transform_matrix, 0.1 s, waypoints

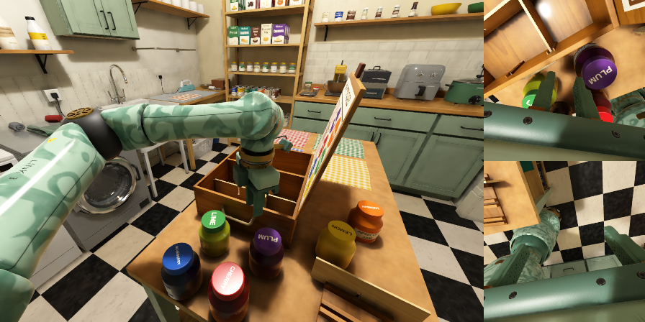R 349 -342 236, -5 0 -100, 0 -100 0, 110. L 500 148 144, 1 1 -100, -67 -74 -1, 28. Base. Head 25 30. Camera 196 38 449, 79 37 -50, 42 -91 0
right matrix: 0.999 -0.001 -0.051 0.349 -0.001 -1.000 -0.001 -0.342 -0.051 0.001 -0.999 0.236; gripper: 0.110
left matrix: 0.738 -0.674 0.012 0.500 -0.675 -0.738 0.006 0.148 0.005 -0.012 -1.000 0.144; gripper: 0.028
base: 0.000 0.000 0.000
head: 0.435 0.522

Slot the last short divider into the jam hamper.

left matrix: 0.528 -0.849 0.006 0.466 -0.849 -0.528 0.007 0.145 -0.003 -0.009 -1.000 0.146
base: 0.000 0.000 0.001
head: 0.428 0.523
